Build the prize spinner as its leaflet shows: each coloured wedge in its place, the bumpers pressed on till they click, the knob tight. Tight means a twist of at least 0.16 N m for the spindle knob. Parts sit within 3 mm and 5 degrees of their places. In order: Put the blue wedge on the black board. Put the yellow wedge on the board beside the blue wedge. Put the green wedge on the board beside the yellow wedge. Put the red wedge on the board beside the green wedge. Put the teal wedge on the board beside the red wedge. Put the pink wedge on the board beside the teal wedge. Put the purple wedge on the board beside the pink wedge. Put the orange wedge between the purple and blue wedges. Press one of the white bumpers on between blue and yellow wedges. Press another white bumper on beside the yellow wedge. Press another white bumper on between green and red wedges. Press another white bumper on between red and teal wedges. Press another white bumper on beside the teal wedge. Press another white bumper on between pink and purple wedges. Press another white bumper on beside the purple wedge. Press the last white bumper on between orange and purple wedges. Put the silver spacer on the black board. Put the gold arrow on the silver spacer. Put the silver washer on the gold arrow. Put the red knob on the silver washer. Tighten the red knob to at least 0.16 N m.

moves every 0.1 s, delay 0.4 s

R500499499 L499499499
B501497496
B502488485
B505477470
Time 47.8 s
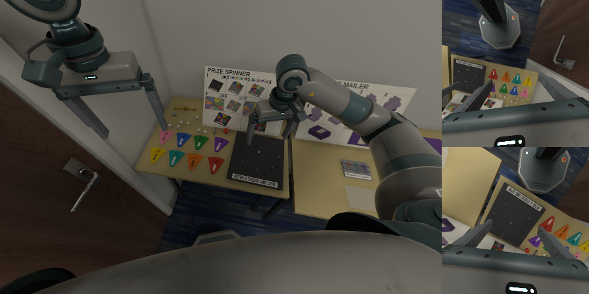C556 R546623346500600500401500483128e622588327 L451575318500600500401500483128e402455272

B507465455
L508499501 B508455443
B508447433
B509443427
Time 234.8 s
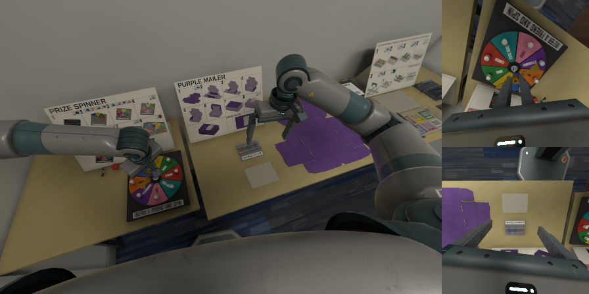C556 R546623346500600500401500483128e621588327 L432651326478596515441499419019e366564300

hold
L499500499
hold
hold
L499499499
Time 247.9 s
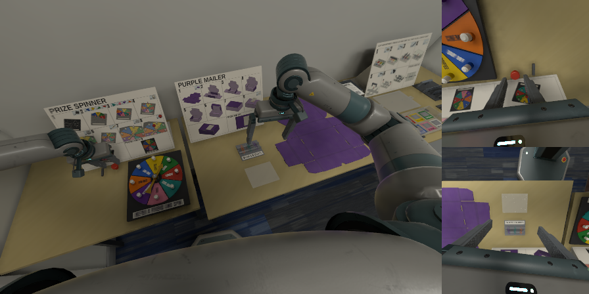C556 R546622346500600500401500483128e622588327 L380664341491597524406500466046e344556264

L501511499
L501505499500500500460
L501501499500500500460
L501499499500500500460
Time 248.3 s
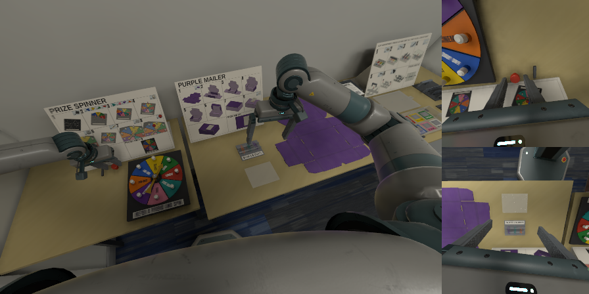C556 R546622346500600500401500483128e622588327 L380669341491597524406500466046e344558265

L501499499500500500490
L500496499500500500490
L500483499500500500490
L501468499
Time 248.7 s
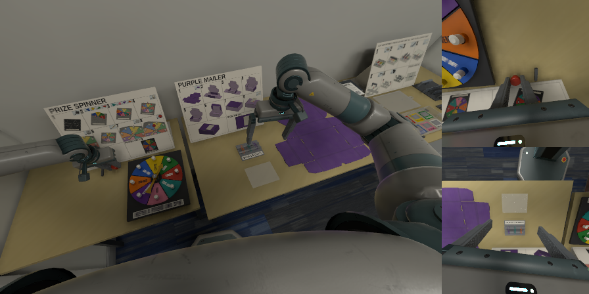C556 R546622346500600500401500483128e622588327 L380671341491597524406500466028e345559266

L506458498
L511457496
L511469496
L507483497500500500500
L503494499
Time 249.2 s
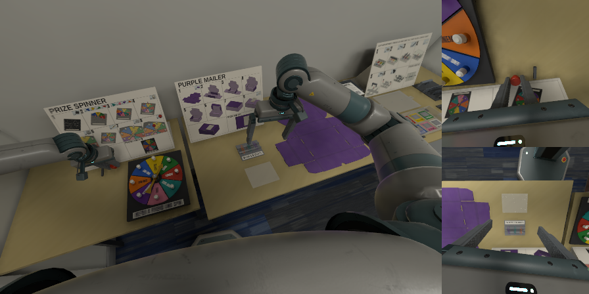C556 R546622346500600500401500483128e622588327 L380667341491597524406500466027e344557265

hold
hold
hold
hold
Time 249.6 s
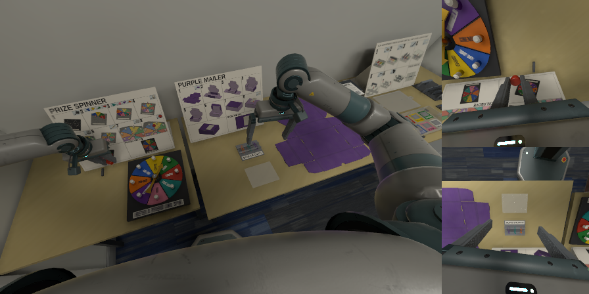C556 R546622346500600500401500483128e622588327 L383656341491597524406500466027e343554263

L512494496500494500500e503498509
L526489492500486500500
L545484487500473500500e512513527
L559483483500462500500e519523539
L566487480500454500500
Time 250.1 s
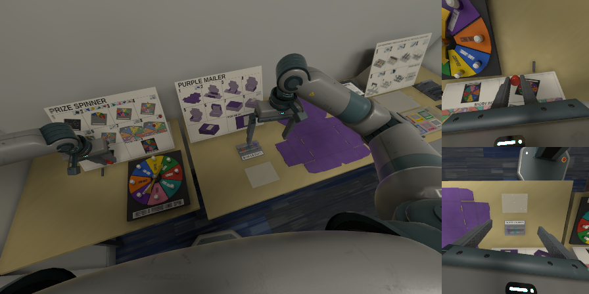C556 R546622346500600500401500483128e622588327 L383656341491597525406500466027e343554262

L568491479500450500500
L570496479500449500500
L572499478499449500500e550531565
L567501479499456500500e550529557
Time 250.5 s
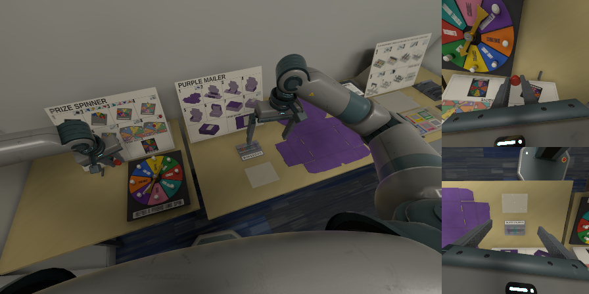C556 R546623346500600500401500483128e622588327 L397652337485597521421500439027e345556269

L556501482500468500500e543523544
L538501487500481500500
L521501492500491500500
hold
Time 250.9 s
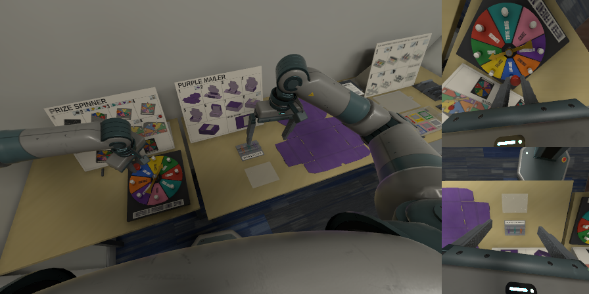C556 R546623346500600500401500483128e622588327 L420651330476597509466500406027e358566288

hold
hold
hold
hold
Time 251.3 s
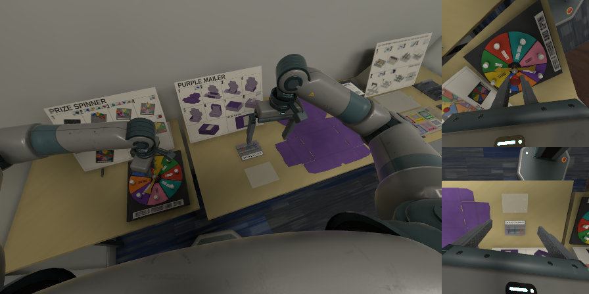C556 R546623346500600500401500483128e622588327 L432651326474597503488500401027e368573300

hold
L499499499
hold
hold
L499499499
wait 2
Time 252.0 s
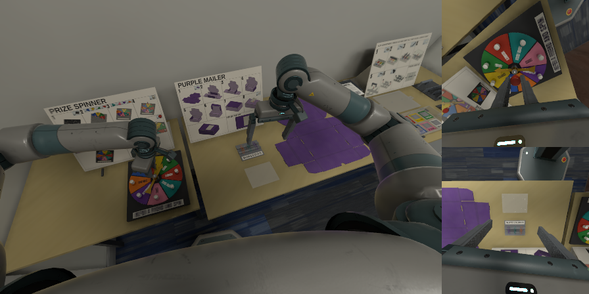C556 R546623346500600500401500483128e622588327 L432651326474597503489500401027e369573300

hold
L501507499
L501514500
L501518500501500500500
L501516500
L500513499
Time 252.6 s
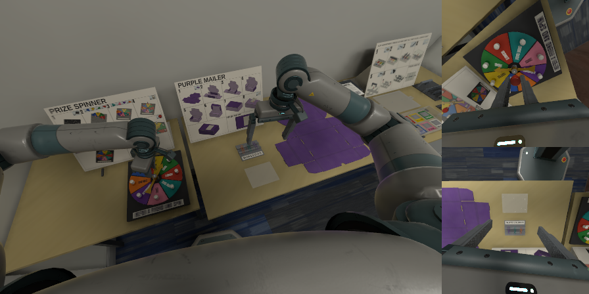C556 R546623346500600500401500483128e622588327 L432652326474597503489500401027e369573300

L500511499
L500508499
L500504499500504499500
L500503499500524499500e495492498
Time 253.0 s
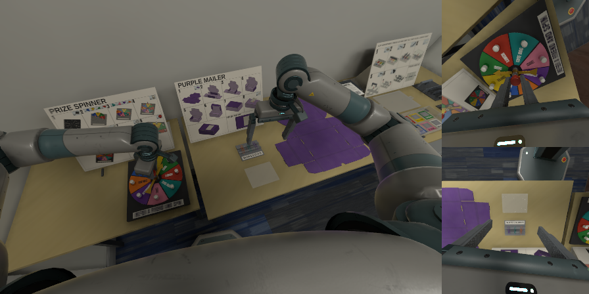C556 R546623346500600500401500483128e622588327 L432657326474597503489500401027e370576299

L500503499500548499500
L500503499500567500500
L500503499499575500500e476476483
L500503499499576500500
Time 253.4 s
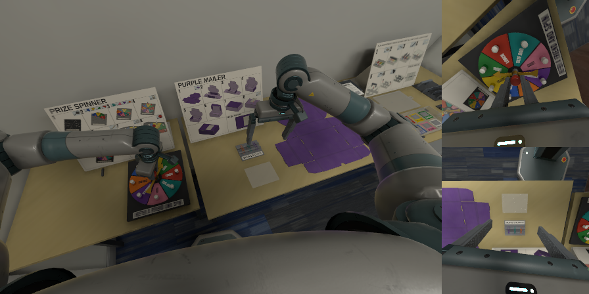C556 R546623346500600500401500483128e622588327 L432659327474597504486501401027e370577299

L500503499499576500500e473468477
L500503499499573500500
L500503499499571500500
L501503499500568501500e485467486
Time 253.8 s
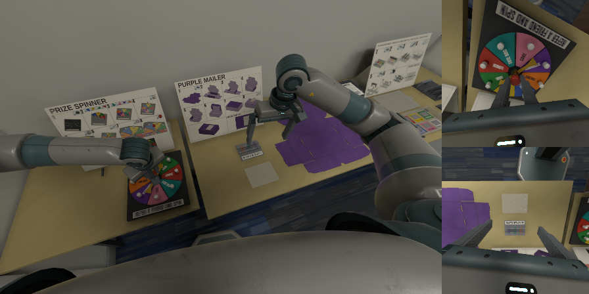C556 R546622346500600500401500483128e622588328 L432659327483596520425501434027e365572296

L501503499500565501500
L501503499501562501500
L501503499500559501500
L501503499501556501500e507467515
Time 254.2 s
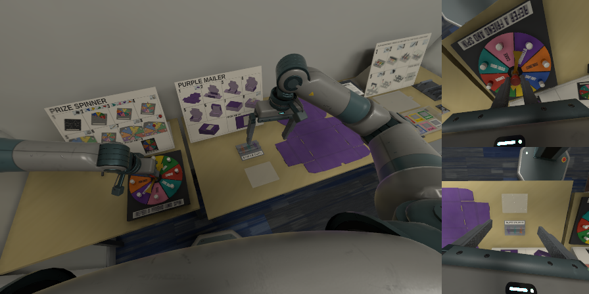C556 R546622347500600500401500483128e622588328 L432659327504597525400501509027e356561288

L501503499501554501500
L501503499501552500500e520464528
L501503499501550501500
L501503499501548501500e523478528
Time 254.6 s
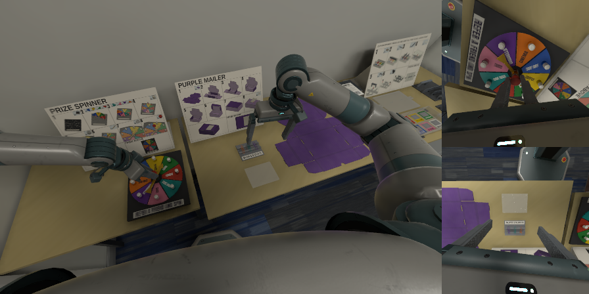C556 R546623346500600500401500483128e622588328 L432659327519597517430501571027e353550286

L501503499501548501500e512499516
L501503499501549500500e503522505
L501503499501550500500e496536499
L501503499501555499500e497546497
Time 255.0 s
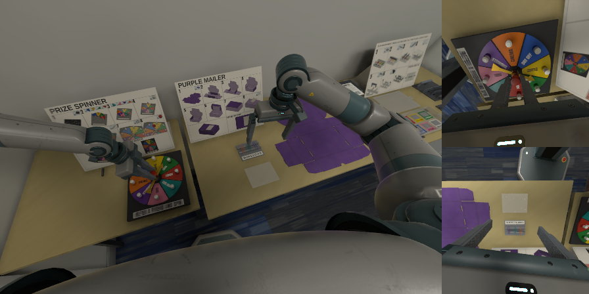C556 R546623346500600500401500483128e622588327 L432659327526596504480501598027e358538292

L501503499501562499500e506539507
L501503499501568499500
L501503499501573499500
L501503499501576499500e531503533
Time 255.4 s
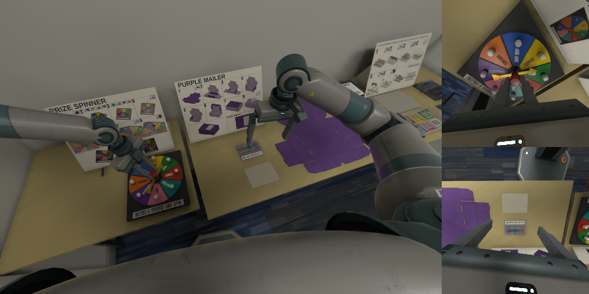C556 R546622346500600500401500483128e622588327 L432658327523597490535501594027e360540296

L501503499500578499500
L500503499500579499500e534496532
L500503499500579499500
L500503499500565499500
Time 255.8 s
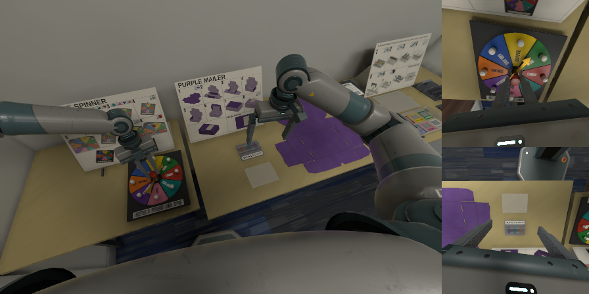C556 R546623346500600500401500483128e622588327 L432659327510597477590501544027e364549300

L500503499500542499500
hold
hold
hold
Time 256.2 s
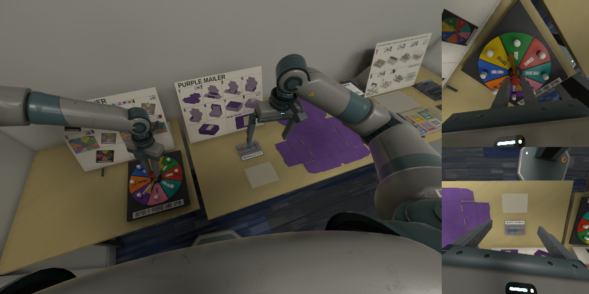C556 R546623346500600500401500483128e621588327 L432659327488597477591501459027e374548310

hold
L500503499500500499515
L501503499500500499512
hold
